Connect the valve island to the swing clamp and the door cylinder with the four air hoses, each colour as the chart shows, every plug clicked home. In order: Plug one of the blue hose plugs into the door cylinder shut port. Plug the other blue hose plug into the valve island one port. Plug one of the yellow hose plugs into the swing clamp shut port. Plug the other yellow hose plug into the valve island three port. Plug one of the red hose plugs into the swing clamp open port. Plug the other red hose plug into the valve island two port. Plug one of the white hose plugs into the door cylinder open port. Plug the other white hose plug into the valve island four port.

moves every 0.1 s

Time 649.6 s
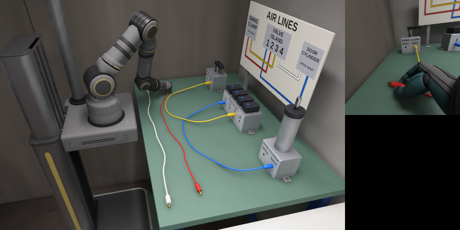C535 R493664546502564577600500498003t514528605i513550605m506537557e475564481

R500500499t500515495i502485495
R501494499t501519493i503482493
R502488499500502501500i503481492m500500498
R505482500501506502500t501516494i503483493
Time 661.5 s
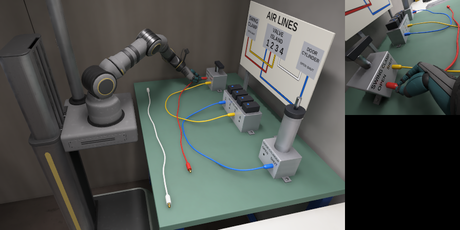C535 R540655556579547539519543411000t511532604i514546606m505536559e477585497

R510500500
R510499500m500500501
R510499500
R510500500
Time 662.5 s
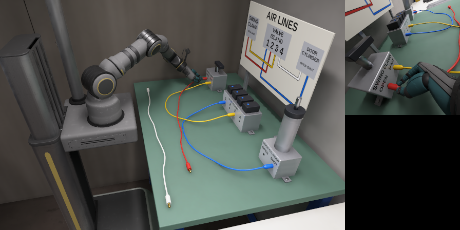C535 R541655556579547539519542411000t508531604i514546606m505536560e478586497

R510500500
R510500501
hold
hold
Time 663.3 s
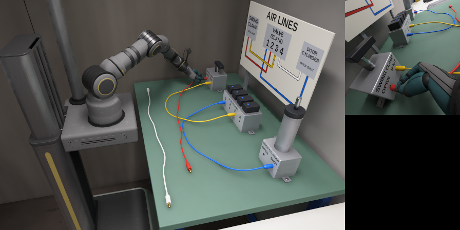C535 R543654556579547539519542411000t514532604i514544605m505536560e478586497

R497503501t498499500i500501500
Rt498498500i500502500
Rt498498500i500504500
Rt497497500i499504500
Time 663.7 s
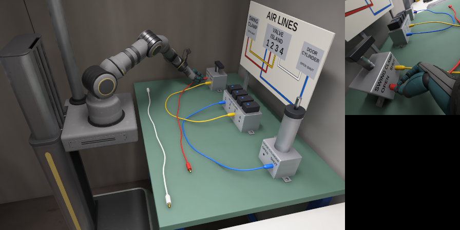C535 R543655557579547539519542411000t514530605i514546605m505536560e478586497

Rt498494500i499508500
Rt498488500i498513500m500500501
Rt498488499i498513499m500500502
Rt499493500i499509500
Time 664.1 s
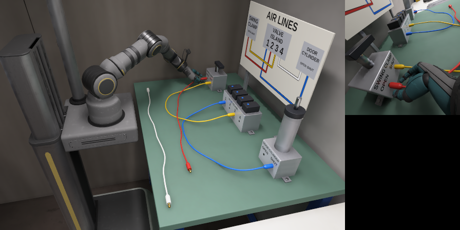C535 R542655557579547539519542411015t512519604i512558605m505536561e478586498

Rt501499500i500502500
Rt501502500i500498500m500500501
Rt501503500i500497500
R497500498501501498500
R493501498501502497500
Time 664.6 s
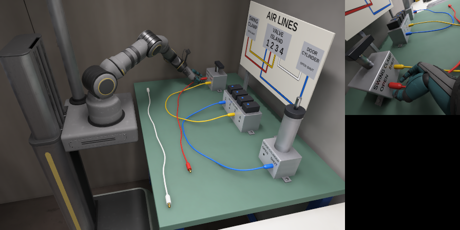C535 R542655557580546539519542411014t513521604i512558605m505536562e477586498

R491502498501502495500
R491502498501502495500
hold
R497501499
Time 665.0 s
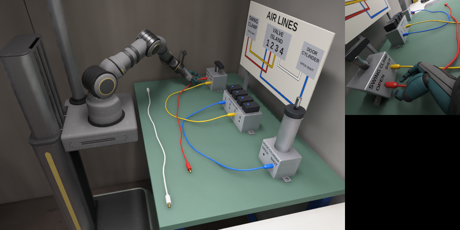C535 R539656556583541538519542411013t513521604i512558605m505536562e476586499

hold
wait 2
R501499499t500502500i500498500
R502499499500501500500i500499500
Rt501509498i502492498m500500499
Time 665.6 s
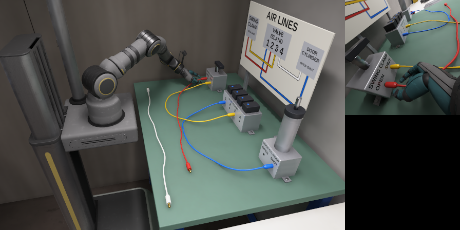C535 R539656556583541538519542411012t513522604i513557605m505536562e476586499

Rt500504500i500497500m500501500
Rt500503500i500497500
Rt499501501i499500501m500500501
Rt500503501i500497501
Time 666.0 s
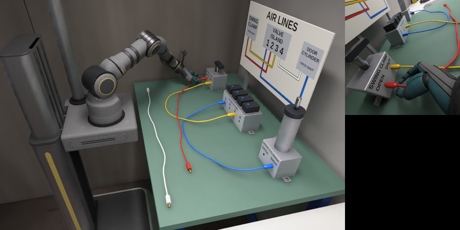C535 R539656556583541537519542411005t513527604i513553605m505537562e476587499

Rt500504500
Rt500505500i500495500
Rt500506500i501494500
Ri501494500
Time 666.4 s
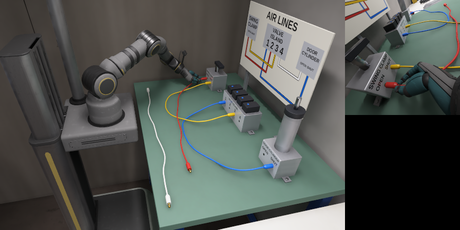C535 R539656556583541537519542411000t513532605i513549606m505536563e476587499

Rt500505500
Rt500508497i501491497m500500499
Rt501510497i502489497m500500498
Rt501510497m500500497
R502499500
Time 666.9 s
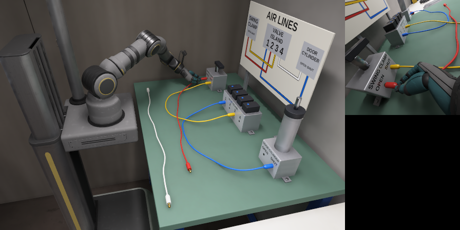C535 R539656556583541537519542411000t513532605i514547606m505536561e476587499

Rm500500498
R503498501t500512496i501490496
R504498500
hold
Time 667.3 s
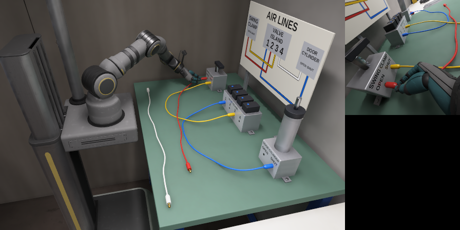C535 R539656557583541537518542411000t513533605i513547606m505536559e476587499

R505499499
R505498499
hold
hold
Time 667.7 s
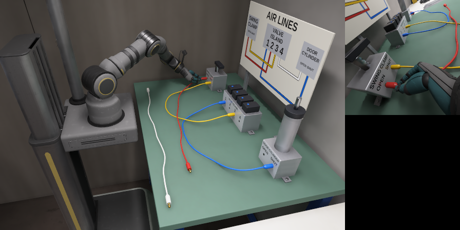C535 R539656557583542537518542411000t513533605i513548606m505536559e476587499

hold
R506500500
R508500500
R509499501
R511499501
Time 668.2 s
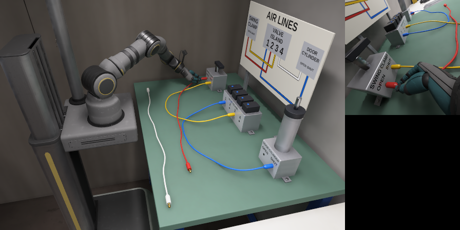C535 R540656557583542537518542411000t512533605i513548606m505536559e476587499

R511499500
R512500500
hold
R512500500
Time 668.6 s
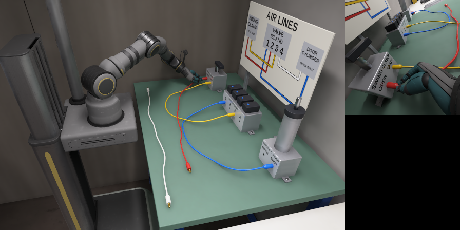C535 R541656557583542537518542411000t510534605i513548606m505536559e476588499

hold
hold
hold
R506500499
R503500498t503509497m500500501
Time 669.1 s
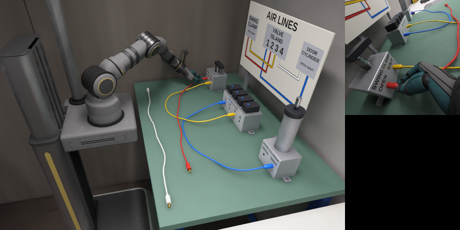C535 R541656557583542537518542411000t510534605i513548606m505536559e476588499

R500500497t503504499i501493498
R498500497t503493500i500504499m500500502
Rt503486500i500511499m500500503
R499500498t502485499i499513499
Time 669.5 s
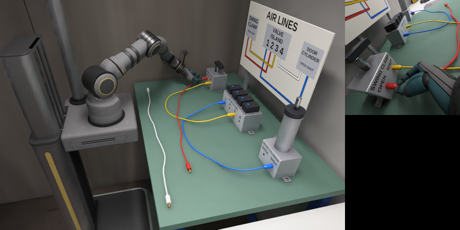C535 R541656556583541537518542411002t512529605i513550605m505536561e476587499

hold
Rt500495500
hold
R499499499
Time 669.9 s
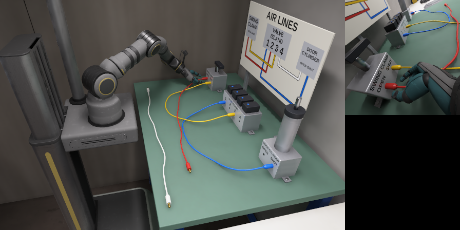C535 R540656556583541537519542411018t513518605i512560605m505536562e476587499

R496493495
R492485489499499500500
R489478480496497502500
R488476470492495504500
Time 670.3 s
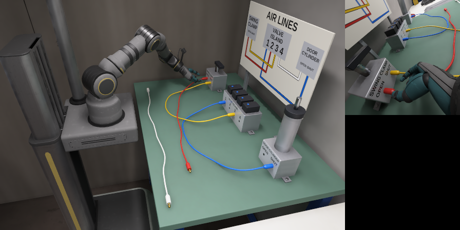C535 R537651552582543538520540411018t513518605i512561605m505536562e476581496

R489477462488492506500
R491479457485490507500
R493483457483488508500
R495486457482488508500
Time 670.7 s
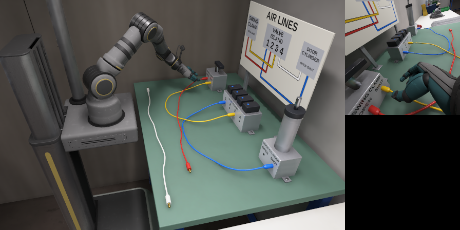C535 R534644537573557539529526408018t513518605i512561605m505536562e474567485

R497488459482488509500
R498489460482488509500
R499491462482488509500
R499492463482488508500
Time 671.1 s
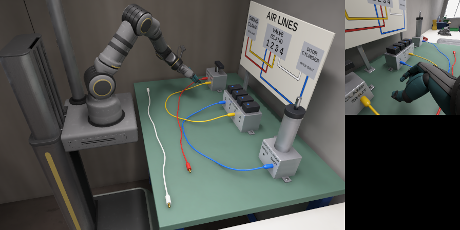C535 R533641523560572535542509410018t513518605i512561605m505536562e470557476

R499493464482489508500
R499493465482489508500
R500494466482488508500
R500495467482488508500
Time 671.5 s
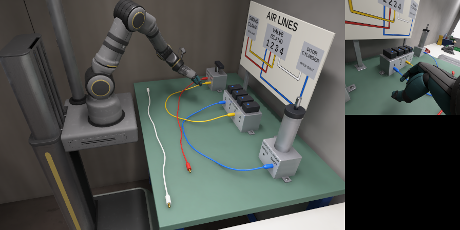C535 R532639511548584526555494416018t513518605i512561605m505536562e465552469

R501495468482488508500
R501496468482488508500
R501496468482488508500
R500497468482488509500
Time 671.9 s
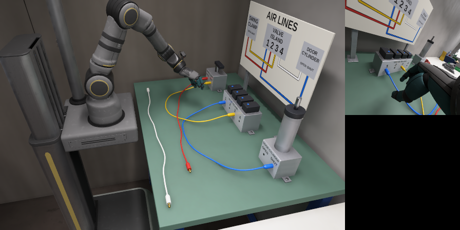C535 R532638499537592512567483428018t513518605i512561605m505536562e461548464

R500497469482488509500
R501497469483488508500
R501497469483488508500
R501497469483488508500
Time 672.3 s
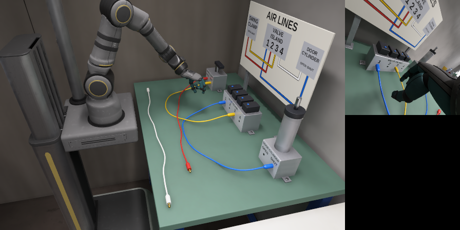C535 R531637488526596496579476444018t513518605i512561605m505536562e456546461

R501498469482488508500
R501499469482488508500
R501499468482488508500
R501499468482488508500
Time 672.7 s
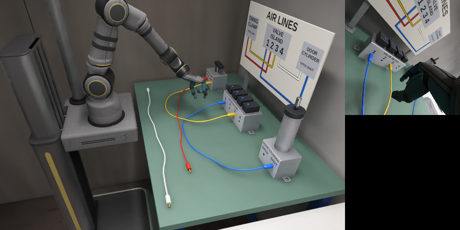C535 R531637476519596478589474462018t513518605i512561605m505536562e453545459

R501500468482488508500
R501500467482488508500
R501500466482488509500
R501500465483489508500
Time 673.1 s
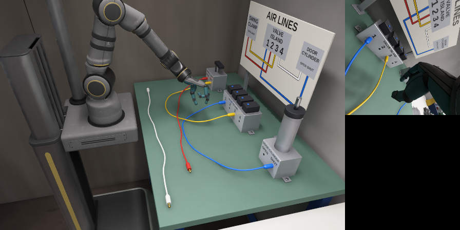C535 R531637464514591460596477482018t513518605i512561605m505536562e451544458

R501501465483488508500
R501502464483488508500
R502502463482488508500
R502502460482488508500
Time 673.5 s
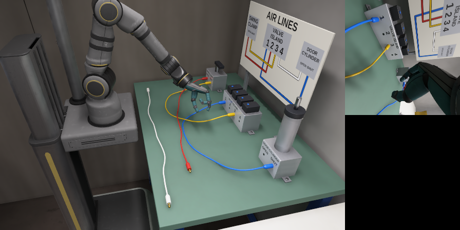C535 R532637450513581443599485501018t513518605i512561605m505536562e450543456

R503502458482488508500
R502503456483489508500
R502504457484490507500
R501505459487491506500
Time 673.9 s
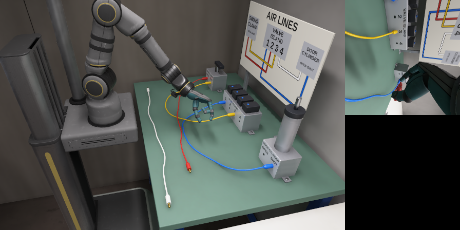C535 R533638435514569429599496516018t513518605i512561605m505536562e451544454

R500506465491494504500
R499506472495496503500
R499504483
hold
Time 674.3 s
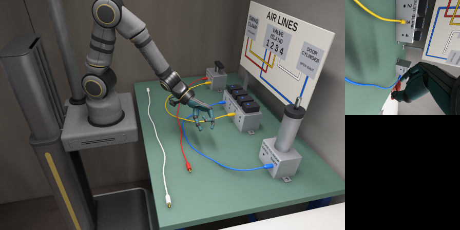C535 R532640426516565426598500521018t513518605i512561605m505536562e452544451

hold
hold
R501500500
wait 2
R502500500
hold
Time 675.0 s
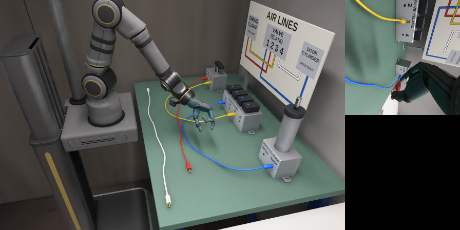C535 R533640425516565426598500521018t513518605i512561605m505536562e453544451

hold
hold
hold
B496498500
B485492500
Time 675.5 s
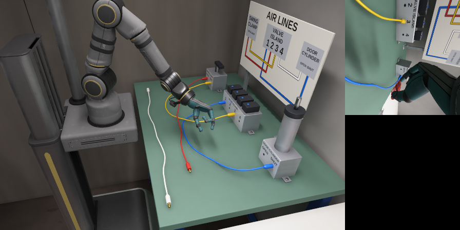C535 R532640425515565426598501521018t513518605i512561605m505536562e452544451

R499500499 B472484500
B462478500
B460476500
B465480500
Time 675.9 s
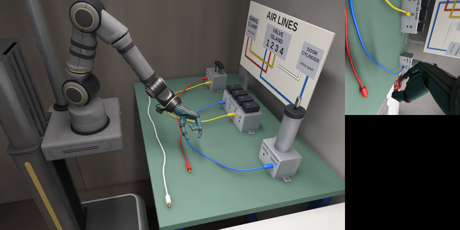C535 R518640412516565426598500521018t513518605i512561605m505536562e440544439

B477487500
hold
hold
hold
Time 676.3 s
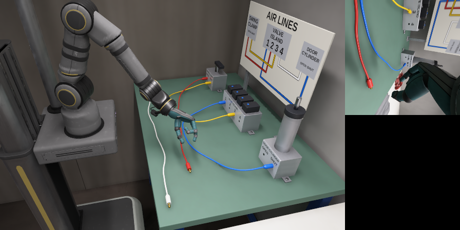C535 R515640410516565426598501521018t513518605i512561605m505536562e436544435

hold
hold
hold
R500507501
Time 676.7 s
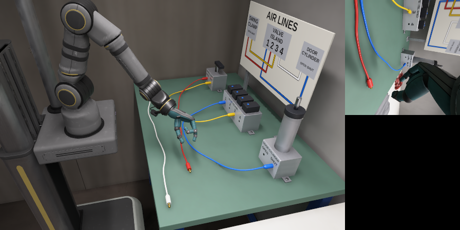C535 R515640410516565426598500521018t513518605i512561605m505536562e435544435

R500514501
R499523502
R498528502
R498531501
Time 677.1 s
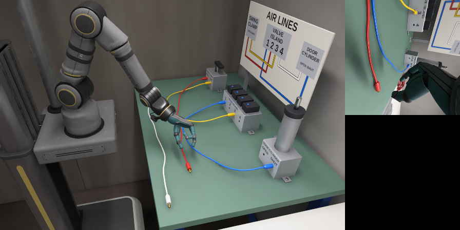C535 R514648410515565426598500521018t513518605i512561605m505536562e442547434

R499531500
R500526497
R500521496
R500512496
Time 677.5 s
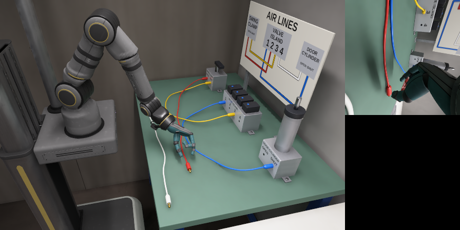C535 R514657409516565426598501521018t513518605i512561605m505536562e451552432

hold
hold
hold
R500500499500501500500
hold
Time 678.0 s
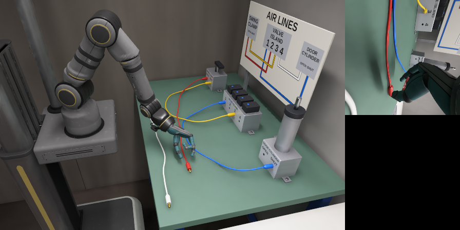C535 R514658409515565426598500520018t513518605i512561605m505536562e452552432

R501502497
R502504492
R503508486
R503512483
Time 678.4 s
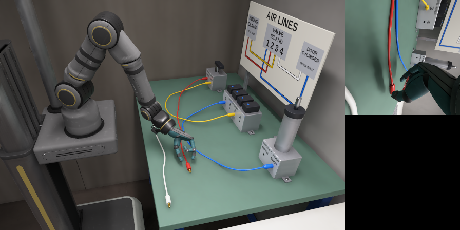C535 R515660406515565426598500520018t513518605i512561605m505536562e453553431

R502514485
R502513490500500499500
R501509494
hold
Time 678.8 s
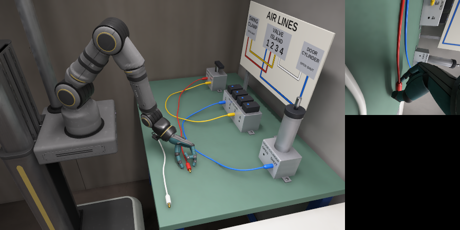C535 R515664402515565426598500520018t512518605i512561605m505536562e457557428

hold
R500501500
Rt501506500i500496500
hold
Rt501507500i500496500
Rt501506500i500495500
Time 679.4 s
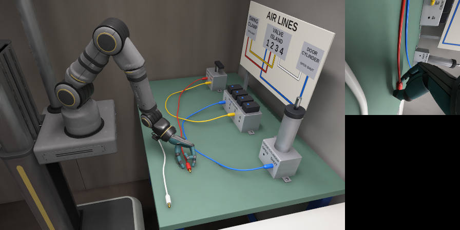C535 R515664402515565426598500520012t511523605i512558605m505536562e458557428

Rt501506500
Rt501506500i500495500
Rt501506500i501494500
Rt501506500i501494500
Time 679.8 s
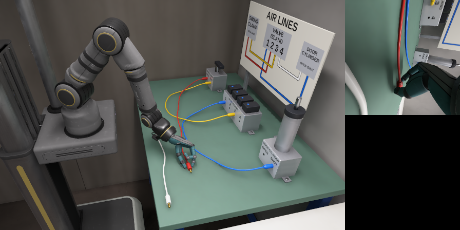C535 R515664402516565426598499520004t512529605i512555606m505536562e458557428

Ri501493500
Rt501505498i501494498
Rt502510496i502490496m500500498
Rt502514494i502486494m500500497
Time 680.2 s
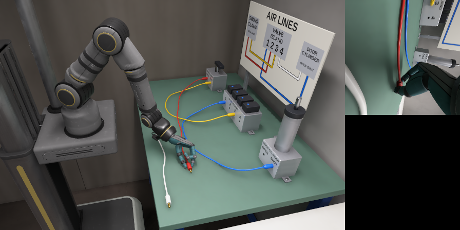C535 R515664402516565426598499520002t512530605i513553606m505536562e458557428

Rt502513495
Ri502487496m500500497
Rm500500497
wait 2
Rm500500497
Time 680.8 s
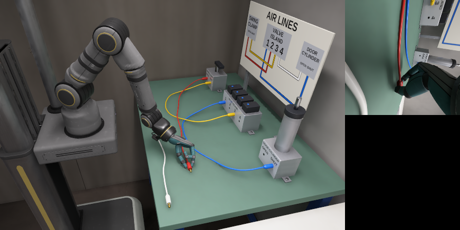C535 R515664402516565426598499520001t512531604i513553605m506537557e458557428

R501497501t502517493i503482493
R501489502t502518493i503480493
R503480507502497499500t502516494i503483494m500500498
R506473515503494498500t501510497i502488497
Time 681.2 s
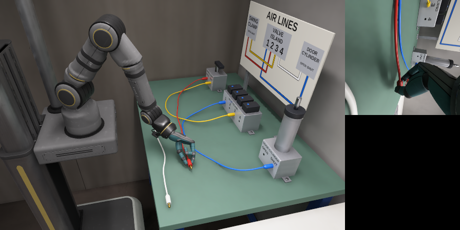C535 R516660404517566427598499522001t512531604i513553605m506537554e455555429

R510471526505489496500t501508497i502490497m500501498
R514473537506485494500
R517478543507482493500
R517484545506481492500t501511496i501489496
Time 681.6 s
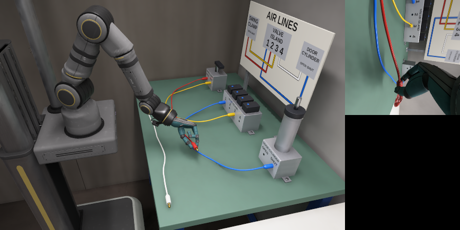C535 R521651417535569436592490539003t512530604i513552605m506538553e447549431

R516489544505479492500t502514496i502487496
R514493542504478492500t502516495i502486495e503502494
R513496539503478493500t502517494i503484494
R512498537501478493500t503519493i503482493
